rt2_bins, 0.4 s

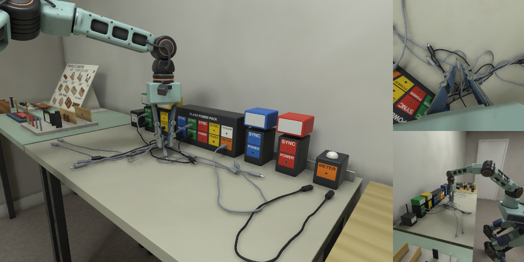R 622 33 60, -2 -3 -100, -89 46 0, 22. Base. Camera 115 -564 312, 71 65 -27, 68 -74 2

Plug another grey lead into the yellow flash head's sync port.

0 127 128 113 133 124 126 215 128 128 128
